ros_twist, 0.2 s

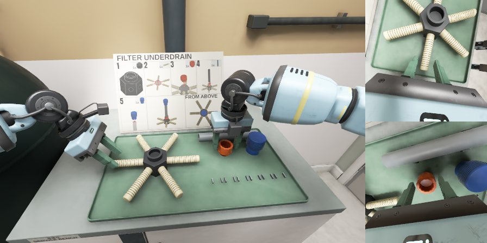R 586 -188 43, 1 0 -100, -2 -100 0, 60. L 553 156 58, 0 -50 -87, -100 1 0, 40. Base. Head -6 37. Camera 213 -8 430, 80 -8 -60, -10 -100 0

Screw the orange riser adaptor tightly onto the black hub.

right_twist: {linear: {x: 0.001, y: 0.002, z: -0.042}, angular: {x: 0.00, y: 0.00, z: 0.00}}
right_gripper: {position: 0.060}
left_twist: {linear: {x: -0.001, y: 0.000, z: -0.082}, angular: {x: 0.00, y: 0.00, z: -0.04}}
left_gripper: {position: 0.040}
cmd_vel: {linear: {x: 0.000, y: 0.000}, angular: {z: 0.00}}
head: {pan: 0.00, tilt: 0.00}
